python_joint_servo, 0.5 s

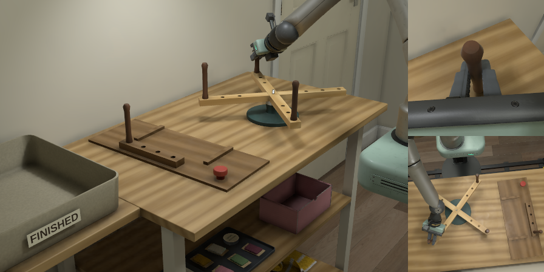R joints 38 40 39 107 52 -33 121, 701 -146 140, 76 -31 -57, -38 -92 0, 15. Torso joints 496. Base. Camera -408 1398 687, 60 -68 -41, -75 -66 -2
arm.servo_j([0.669, 0.693, 0.675, 1.876, 0.908, -0.579, 2.111])
arm.gripper.move(0.015)
torso.move(0.496)
base.move(0.000, 0.000, 0.000)

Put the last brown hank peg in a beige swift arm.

arm.gripper.move(0.045)
